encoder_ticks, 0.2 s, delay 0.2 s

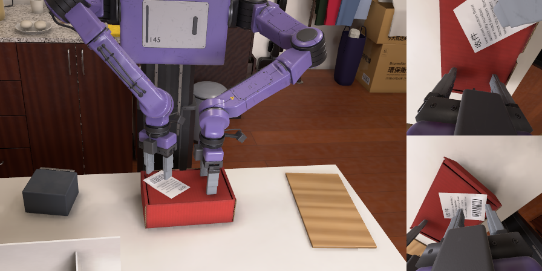R joints 113 12 40 105 90 46 -75, 444 -56 108, 7 5 -100, -60 -80 -8, 50. L joints 88 28 65 97 -75 -76 6, 473 83 93, 3 0 -100, -100 -7 -3, 80. Torso joints 831. Base. Camera 1526 -122 873, -85 15 -51, 13 99 7
3328,2179,2501,3240,3068,2567,1192,50,3053,2363,2788,3150,1190,1187,2121,80,831,0,0,2048

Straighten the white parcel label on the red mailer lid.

3334,2173,2483,3251,3062,2541,1343,50,3048,2361,2788,3144,1186,1191,2117,80,830,0,0,2048
